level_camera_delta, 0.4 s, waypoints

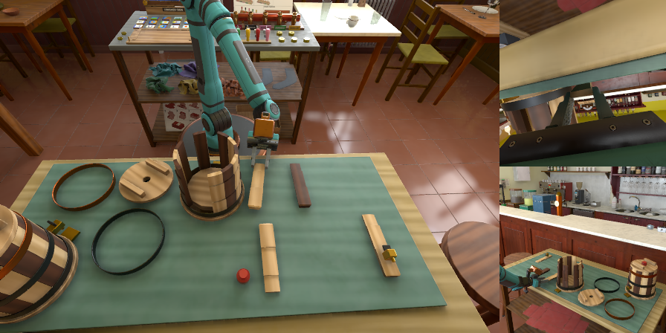R 52 619 533, -13 25 -96, 99 0 -13, 36. Base. Camera 661, 2 76 64, 100 -3 0

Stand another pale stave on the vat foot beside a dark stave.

R500377402548517486490 B500500500
